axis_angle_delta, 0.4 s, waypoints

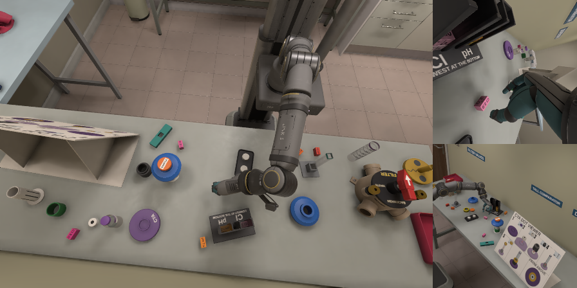R 566 -229 66, -38 -14 -91, 35 -94 0, 27, tips 13 11 105, 13 67 106, 5 36 62. Base. Camera 710 -254 680, -42 -1 -91, -9 100 3

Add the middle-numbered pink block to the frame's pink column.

position: -0.7 0.1 -4.6; rotation: -0.38 0.18 0.91 1.6; gripper: 2.8; thumb: 0.0 0.0 0.0; index: 0.0 0.0 0.0; middle: 0.0 0.0 -0.1
base: 0.0 0.0 0.0
